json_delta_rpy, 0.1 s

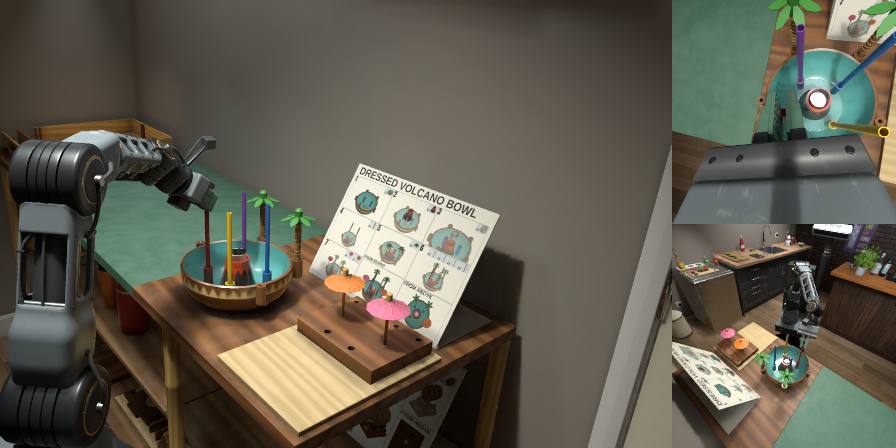R 579 173 225, 77 -3 -63, -5 -100 0, 9. Base. Camera -345 -635 668, 82 43 -37, 49 -87 6

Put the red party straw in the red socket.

{"arm": {"grip": 0.31}}
